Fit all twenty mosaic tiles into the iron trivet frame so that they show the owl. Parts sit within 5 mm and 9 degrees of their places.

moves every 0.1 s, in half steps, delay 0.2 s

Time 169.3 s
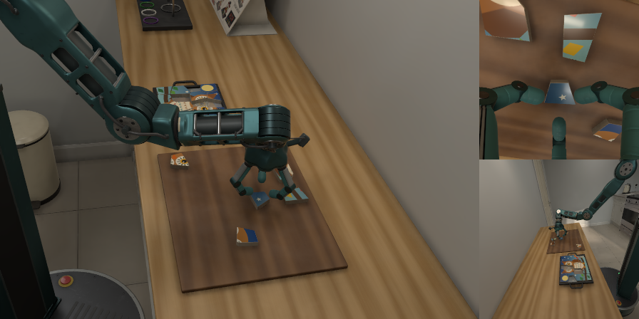C539 R527692461499600500494500400042t500471636i526515637m475515636e461639452

hold
hold
R501512503
R501522503
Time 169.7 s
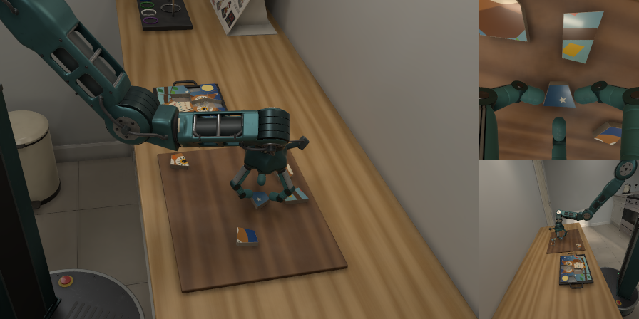C539 R527693461500600500494500400042t500471636i526515637m475515636e461639452

R500524500t500502499i496498498m503498498
R500518500t500502500i498499500m502499500
R500510500t500505500i496498500m504498500
R500506500t500504501i496498501m503498501
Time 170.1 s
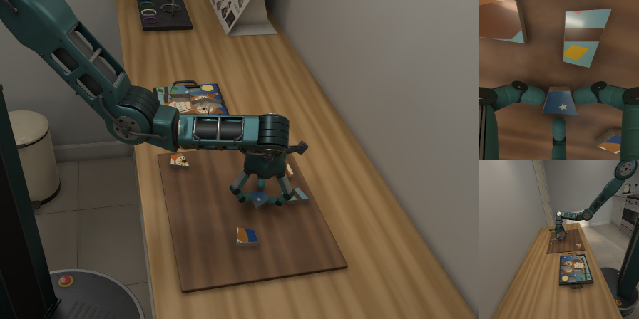C539 R527698461500600500494500400038t500472636i524514636m476514635e461639452

Ri496498500m504498500
Rt500498500i499500500m500500501
Rt500501498i496498497m504498497
Rt500505497i492495495m508495495
Rt500508496i489494493m511494493
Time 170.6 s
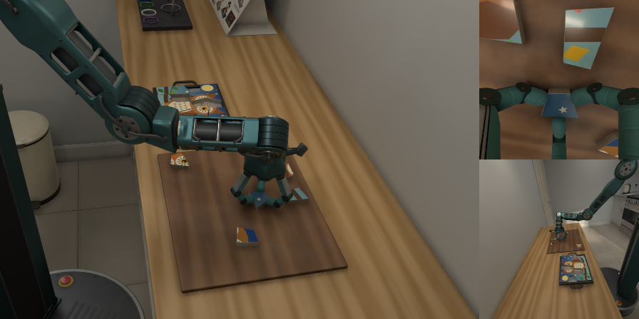C539 R527698461500600500494500400033t500475636i521512636m479512636e461639452

hold
R500494500
R500484500
R501470505498496496500t500507496
R501456514496488491500
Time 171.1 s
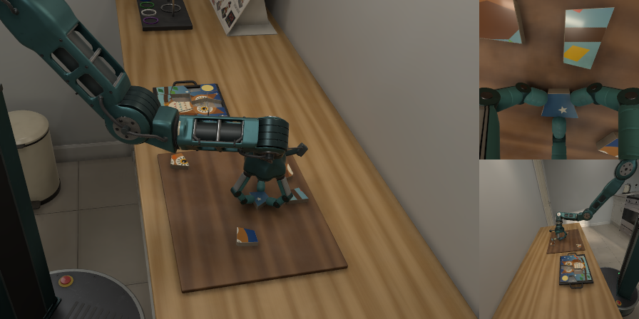C539 R527697461500600500494500400032t500475636i521512636m479512635e461639452

R500452535488468481500
R500458561479444466500
R499468583473426456500
R496472596470416454500
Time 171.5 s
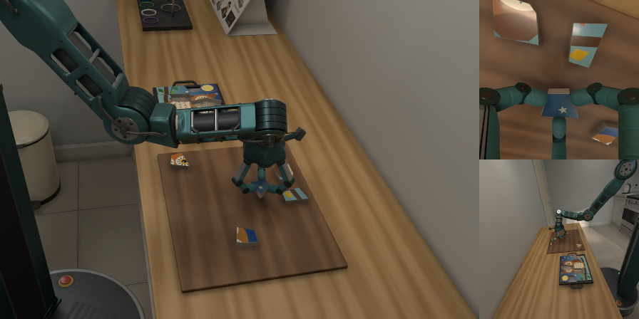C539 R528690465507600496505496400032t500475636i521512636m479512635e459641455

R492474598470410454500
R487478598472406457500
R484482596473404460500
R483486597473404463500
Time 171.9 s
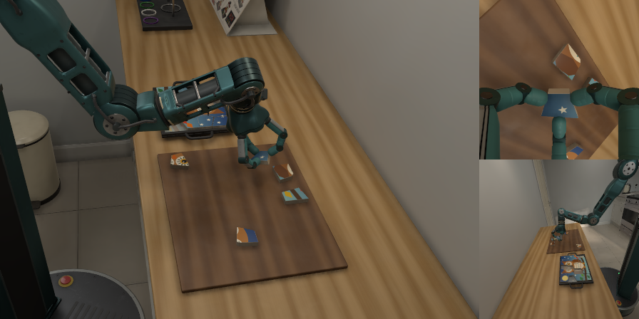C539 R527683486549587494559462428032t500475636i521512636m479512635e447648467

R479488597474404466500
R474490597473402467500
R472492596472402469500
R468496595471400471500
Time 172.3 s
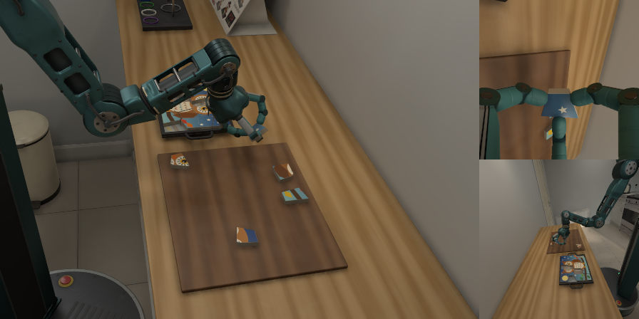C539 R523679507566572520575435488032t500475636i521512636m479512635e440650472

R465498593469400474500
R462498594468400476500
R458502592465400476500m509495495
R455504590464400478500
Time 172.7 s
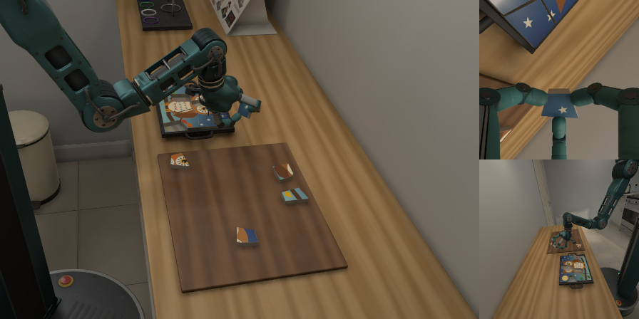C539 R516678528554567551545426550032t500475636i521512636m480512635e439649478

R453506586460402481500
R451508585458404481500
R447512583457404483500
R445516579454404484500
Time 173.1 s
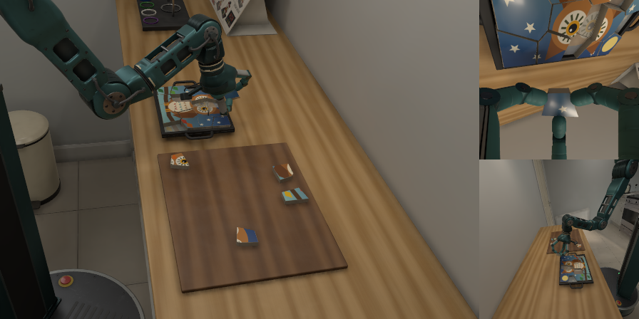C539 R505679547524577560484442580032t500475636i521512636m480512635e441645488

R442520577449406483500
R439524573446410481500
R442524565447418484500
R449522553452430487500
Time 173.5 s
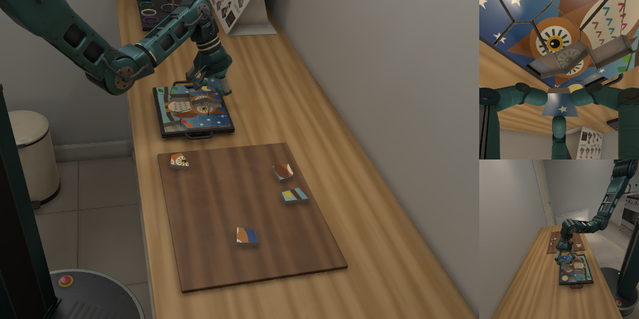C539 R492684563499593536426475563032t500475636i521512636m480512635e440638504

R461520537464448490500
R472518523476466493500
R484516511486482496500
R495514504
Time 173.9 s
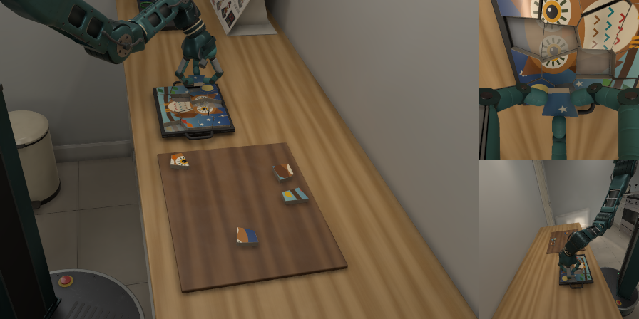C539 R482689572499600504404498526032t500475636i521512636m480512635e436630516

R500510500
R501506498
Rt500508495i490493494m509495496
R500502500500500500500
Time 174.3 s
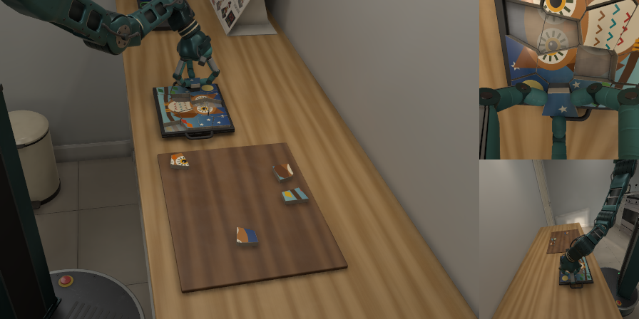C539 R481692573500600500402500521032t500475636i521512636m480512635e436628517

hold
hold
hold
R500500500502500501500
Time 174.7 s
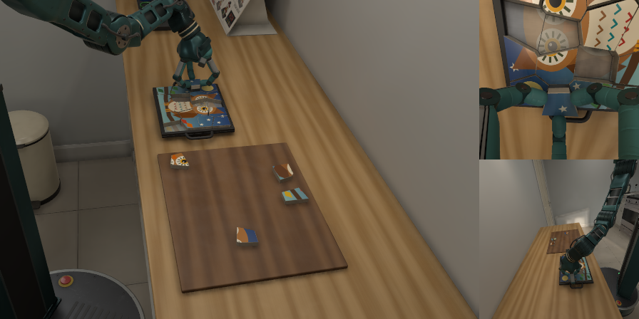C539 R481692573500600500402500521032t500475636i521512636m480512636e436628517

R499504497503502502500
R499508497
R501510498
R501508498
R501506498
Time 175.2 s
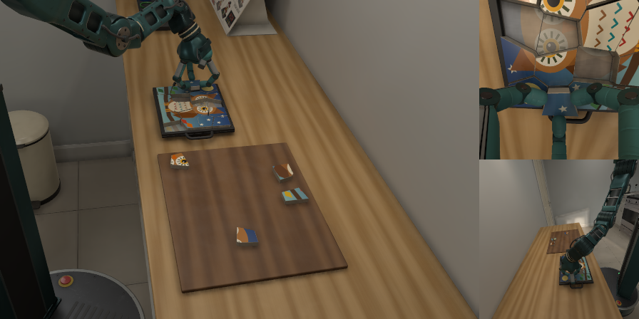C539 R481693573499600502402499522032t500475636i521512636m480512636e436629517

R499506497
R501504498
R500504500
R499502502t500506496i492494495m507497496
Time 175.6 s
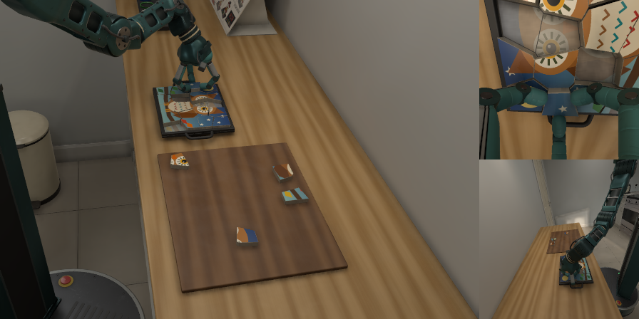C539 R481695573499600502402499522032t500475636i521512636m480512636e436629516

R499502502t500502499i497498499m502499499
Rt500499500i501500500m499500500
R500500500t500498500i501501500m499501500
Rt500497500i502501500m498501500
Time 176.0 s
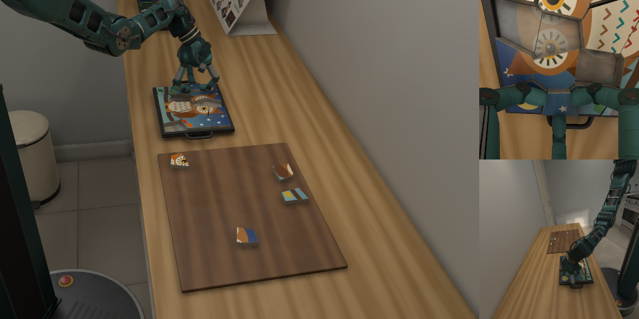C539 R481695573499600502402499522032t500475636i521512636m480512636e436629517

Rt500496500i504502500m495503500
hold
hold
hold
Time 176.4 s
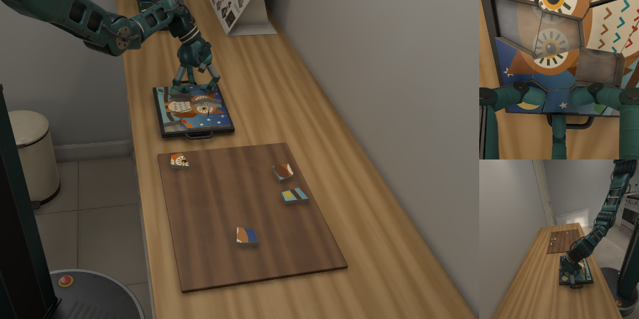C539 R481695573499600502402499522039t500471636i524514636m477513636e436629517

hold
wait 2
R500490500
R501480498
R501472494503504502500
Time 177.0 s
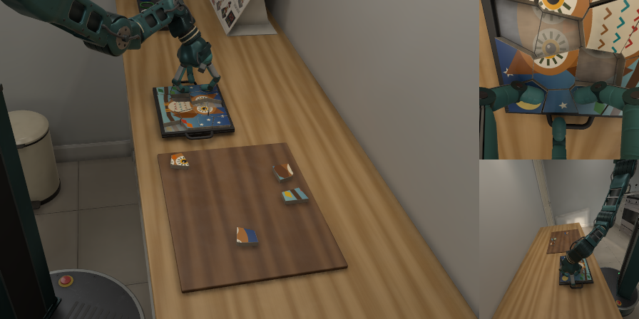C539 R481695573499600502402499522042t500470636i525515636m474515636e436629517

R502470485508510502500t500498500i502501500m498501500
R507476469517520503500
R512482453525530506500
R515482441531542507500t500499501
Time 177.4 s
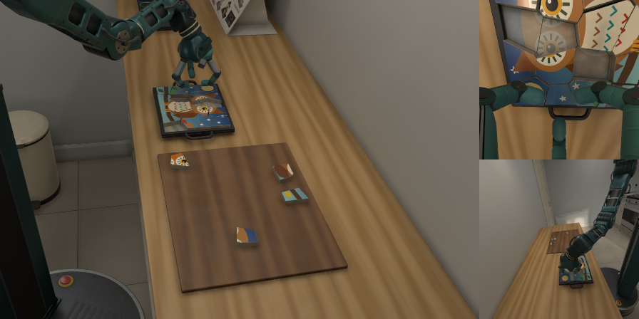C539 R481689571498600506404497527044t500470636i526515636m474515636e436634512

R516480430538552507500
R518478417544562508500
R519478406549570511500
R522478401552580511500
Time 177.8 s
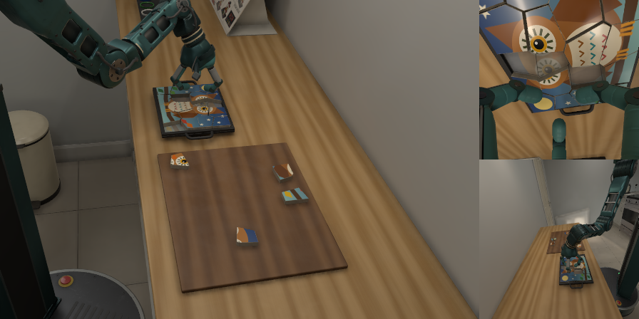C539 R485685559500595531418482554047t500468637i527516636m473516636e434645495

R522480399552586511500
R522482399551588512500
R522486399550590514500
R522488401547592515500
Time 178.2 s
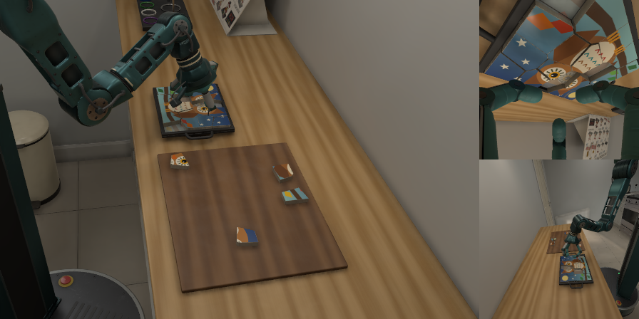C539 R490680538521578560462450578047t500468637i527516636m473516636e426654475

R521492403546594514500
R522494406545596515500
R522494406543596517500
R524498407542596519500
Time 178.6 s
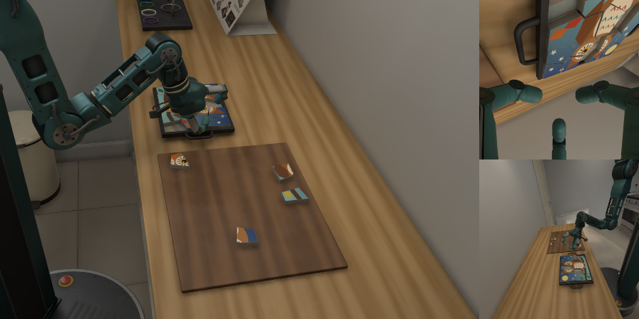C539 R496678517555560558519424562047t500468637i527516636m473516636e415657463

R524500407541598520500
R524502410540598522500
R524504410538596523500
R526506408538596526500
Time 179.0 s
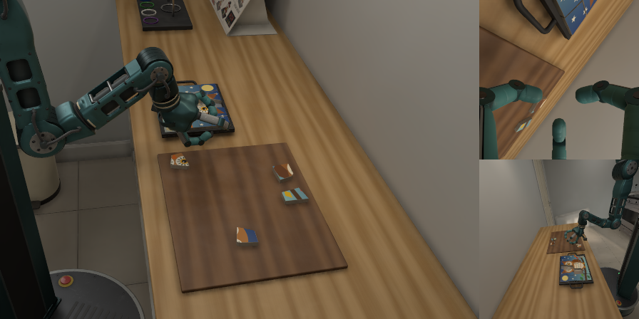C539 R502677497578557528557418507047t500468637i527516636m473516636e411657460

R527508406540596527500
R528510407540596527500
R529512405539594528500
R529516405540592531500
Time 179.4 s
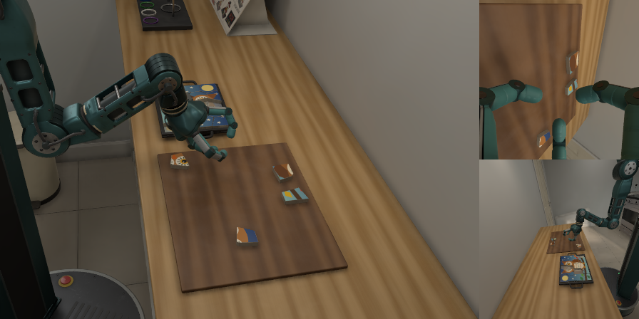C539 R507679476572569492554437445047t500468637i527516636m473516636e419657461

R529518403541592532500
R530522401545592534500
R531524399545590534500
R528524404543582533500
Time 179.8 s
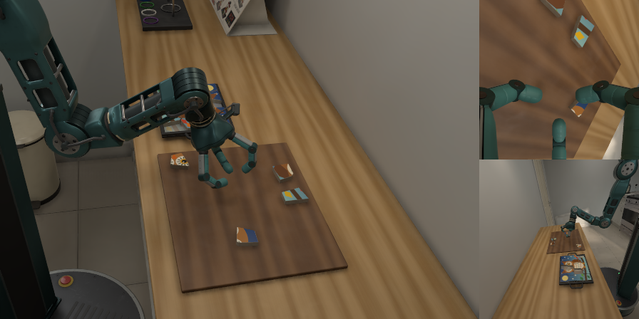C539 R513683456541588476512468406047t500468637i527516636m473516636e434653456

R523524411541572529500
R519522427535558524500
R512520449525540517500
R508518472513522510500
